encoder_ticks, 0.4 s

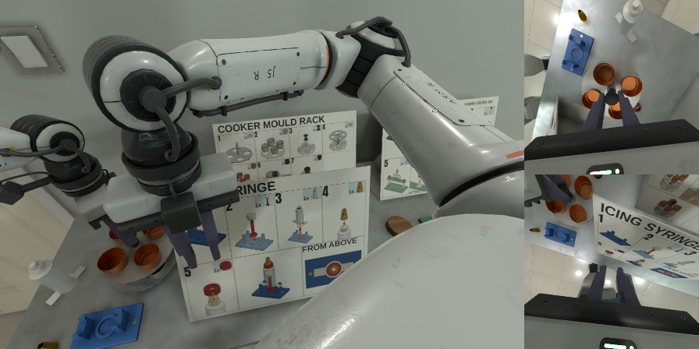R joints 101 27 -84 119 -73 94 107, 318 -60 1038, -5 1 -100, -23 -97 0, 25. L joints 107 10 -121 75 -66 69 153, 522 58 928, 0 0 -100, 99 13 0, 30. Torso joints 386. Base. Camera 138 -47 1360, 59 -41 -69, -57 -82 0
3193,2351,1096,3402,1214,3117,3264,25,3261,2167,670,2906,1301,2830,3794,30,386,0,0,2048

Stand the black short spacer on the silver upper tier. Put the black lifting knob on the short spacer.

3193,2351,1096,3402,1214,3117,3263,25,3255,2166,669,2904,1297,2827,3778,21,386,0,0,2048
